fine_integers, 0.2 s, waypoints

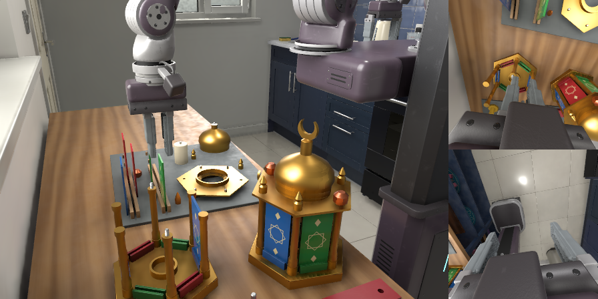R 329 -248 328, 0 0 -100, 0 -100 0, 94. L -3 565 214, -1 0 -100, -7 -100 0, 18. Base. Camera -602 691 464, 85 -36 -39, -39 -92 0
32921,-24791,32820,31408,1,-7,9400,-341,56547,21363,-31353,1177,111,1813,0,0,0

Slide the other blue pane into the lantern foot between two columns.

32851,-24731,32854,31421,0,-13,9400,9281,60081,19879,-31366,1094,37,1813,8,26,-9
